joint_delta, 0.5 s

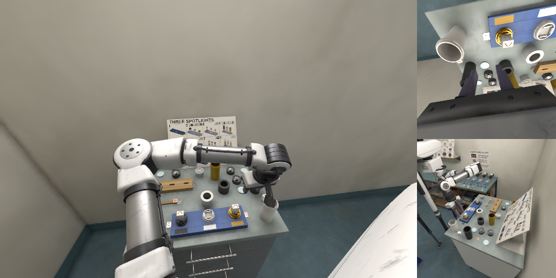R joints -2 105 82 124 -89 -92 74, 485 -369 1039, 31 -12 -94, 31 95 -2, 41. Torso joints 670. Base. Camera 249 -44 1485, 75 -42 -51, -49 -87 0

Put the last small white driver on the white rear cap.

R641437545262408500527500 B500500500
